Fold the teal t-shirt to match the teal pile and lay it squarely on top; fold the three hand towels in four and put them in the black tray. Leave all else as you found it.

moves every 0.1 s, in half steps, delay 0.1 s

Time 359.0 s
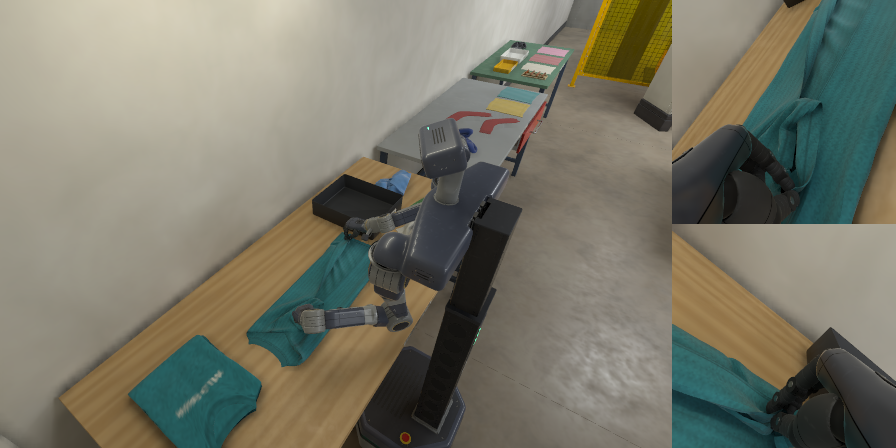C540 R516790572473594519423467554000t514542625i524551626m506553626r490543556l478542551e625732569 L478788449498600505535505407000t516461623i517447624m507455563r490457556l478458551e553762442

R504496495496500495500t502489500i499512500m501508499r500498507l501499507 Lt499508501i499490501r500501507l501502507
R505498496496500495500t502493501i499507500m500504500 L501498496m500500505
R505498496496500495500t501489501i499511500m500510500r500500502 L504498495t500507501i499492501m500500502r500501503e502500491
R506498495496500492500t500496500i500504500m500504500r500500502 Lr500500501e503500490
R508500493492500487500t500494500i500505500m500506500 L504498495t500504500i499496500
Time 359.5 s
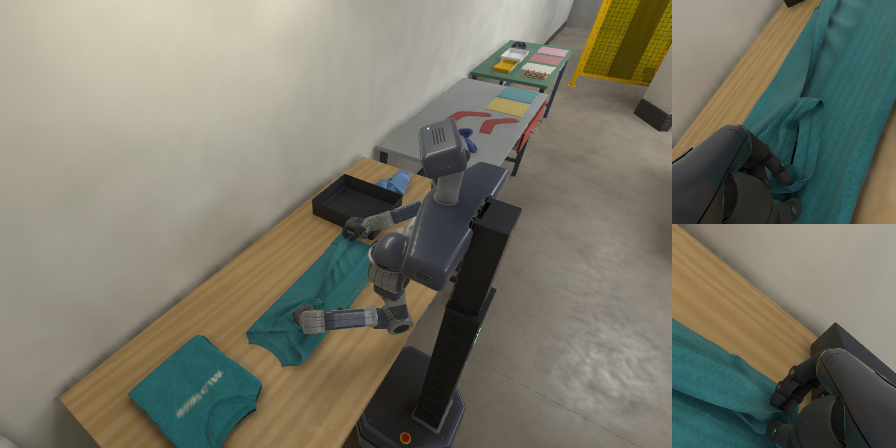C540 R517790571478596515421473555014t515533625i524562625m506561625r490540565l479539559e623729572 L478788449498600505535505407007t515469624i516437625m506456574r490460566l479461559e553762440

R510502493489500482500t500497500i500502500m500503500 L503498492498500499500
R514502488486500479500t500495500i500504500m500504500e471458531 L503498492t500504500i500496500
R518500486486500479500e474458528 L505498494498500499500i500497500
R519500484489500484500e487472518 L505496494498500499500
R522500484493500490500m500501500e498484509 L504494495i500499500
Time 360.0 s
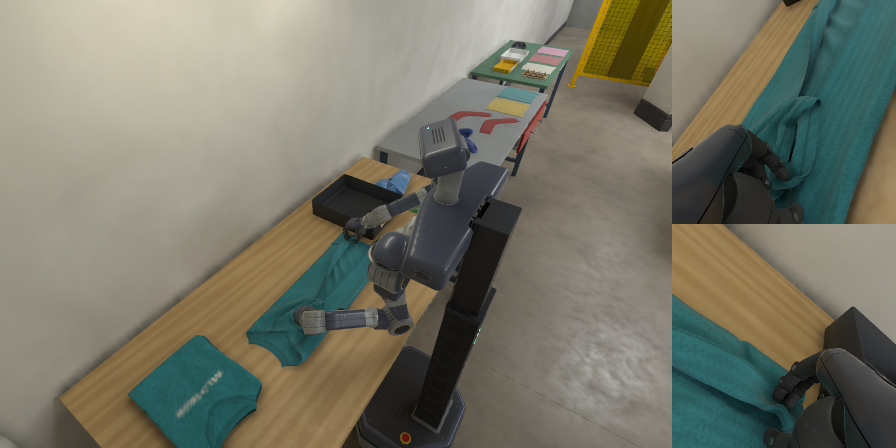C540 R521790568494600504418493557028t515525624i524568625m506568625r490540566l479539559e617720578 L479788447499600504535504407015t515474625i515432625m506456574r490460566l479461559e554762439

R523500483494500491500e501488506 L502494494497500500500t500501500
R523500483494500491500e502490504 L502494494i500499500
R520500483496500492500e504490505 L502494494498500499500
R519500484496500492500 L502494494498500499500t500501500
R515500486493500492500 L502494497498500499500
